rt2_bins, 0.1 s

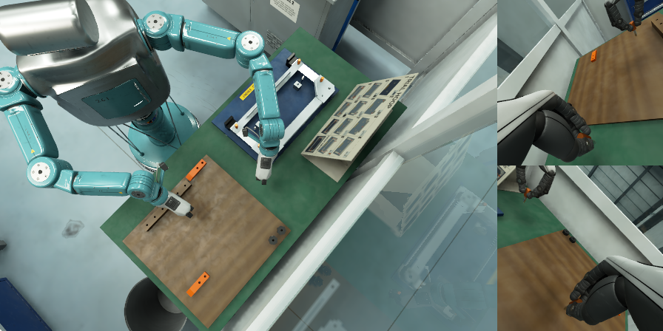R 605 69 140, 1 0 -100, 87 50 1, 5, tips 15 35 125, 21 54 125, 4 55 126. L 606 369 140, -1 1 -100, -86 50 1, 5, tips 15 -35 124, 21 -54 125, 4 -55 126. Base. Camera 784 234 1201, -21 10 -97, 41 91 0

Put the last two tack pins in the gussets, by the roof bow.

0 128 128 128 128 128 128 255 128 128 128 128 128 128 128 128 128 128 128 128 128 128 128 255 128 128 128 128 128 128 128 128 128 129 149 140
